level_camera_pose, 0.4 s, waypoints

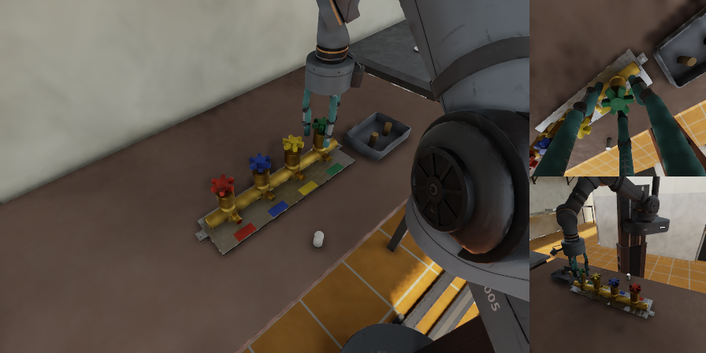R 122 457 563, 0 100 0, 74 0 67, 58. Base. Camera 552, -4 74 67, 100 6 0
R530614391500600500574500567058 B500500500

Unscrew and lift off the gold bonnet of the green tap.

R530614391500600500574500567012
